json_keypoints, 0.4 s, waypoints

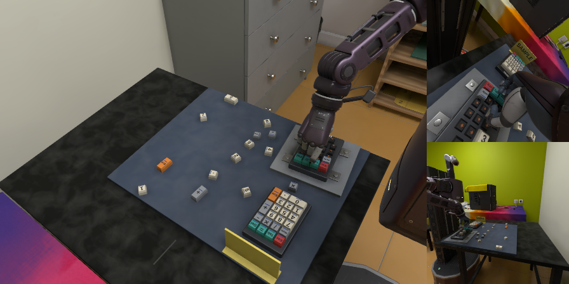R 271 -191 70, 1 -14 -99, -6 99 -14, 16, tips 14 19 91, 14 60 92, 5 36 62, -8 34 55, -18 33 49. Base. Camera 152 353 665, 43 -54 -72, -82 -56 -6
{"arm": {"points": [270.0, -173.7, 188.4, 272.2, -208.8, 72.3, 269.9, -173.2, 67.1], "thumb": [14.0, 19.3, 90.9], "index": [14.1, 59.7, 91.5], "middle": [5.4, 36.2, 62.1], "ring": [-8.0, 34.1, 54.9], "little": [-17.6, 33.0, 49.3]}, "base": [0.0, 0.0, 0.000]}

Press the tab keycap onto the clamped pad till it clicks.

{"arm": {"points": [270.4, -175.6, 182.6, 272.7, -210.9, 66.5, 270.4, -174.9, 61.3], "thumb": [14.1, 19.3, 90.9], "index": [13.8, 60.3, 91.6], "middle": [5.4, 36.2, 62.3], "ring": [-8.0, 34.2, 55.0], "little": [-17.7, 33.1, 50.2]}}
